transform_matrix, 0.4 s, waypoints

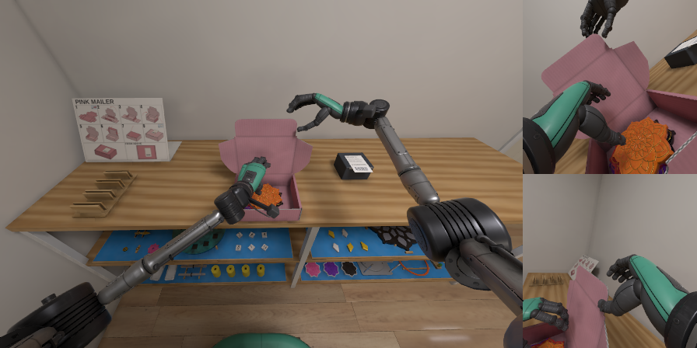R 658 -111 304, 5 80 -59, 55 47 69, 52, tips 15 13 124, 21 80 125, 4 81 125, -13 81 122, -27 83 109. L 571 -6 122, 61 -21 -77, -72 27 -64, 89, tips 15 5 124, 21 -99 126, 4 -98 126, -13 -98 121, -27 -96 106. Base. Head 0 37. Camera 123 0 547, 74 0 -67, 0 -100 0
right matrix: -0.833 0.550 0.051 0.658 0.362 0.473 0.803 -0.111 0.418 0.688 -0.594 0.304; gripper: 0.052; thumb: 0.015 0.013 0.124; index: 0.021 0.080 0.125; middle: 0.004 0.081 0.125; ring: -0.013 0.081 0.122; little: -0.027 0.083 0.109
left matrix: -0.339 -0.719 0.607 0.571 -0.941 0.267 -0.209 -0.006 -0.012 -0.642 -0.766 0.122; gripper: 0.089; thumb: 0.015 0.005 0.124; index: 0.021 -0.099 0.126; middle: 0.004 -0.098 0.126; ring: -0.013 -0.098 0.121; little: -0.027 -0.096 0.106
base: 0.000 0.000 0.000
head: 0.001 0.649

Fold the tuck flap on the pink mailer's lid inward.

right matrix: -0.836 0.545 0.057 0.662 0.363 0.473 0.803 -0.081 0.411 0.692 -0.593 0.274; middle: 0.003 0.080 0.126; little: -0.027 0.082 0.109
left matrix: -0.240 -0.655 0.716 0.605 -0.971 0.167 -0.173 -0.019 -0.006 -0.737 -0.676 0.076; gripper: 0.088; index: 0.021 -0.098 0.126; little: -0.028 -0.099 0.105
